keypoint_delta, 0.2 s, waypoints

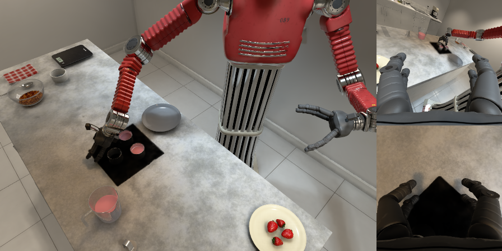R -410 910 686, -58 82 3, 4 -1 100, 90, tips 18 -53 147, 18 52 147, -18 56 146, -18 -54 146. L 417 662 592, -98 19 0, -7 -40 91, 126, tips 18 74 147, 18 -74 147, -18 -74 147, -18 74 147. Camera 936, 0 74 67, 100 -1 0

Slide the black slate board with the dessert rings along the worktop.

R542504481502500504502501494t500499500i500500500m500490501r500501500 L500500499
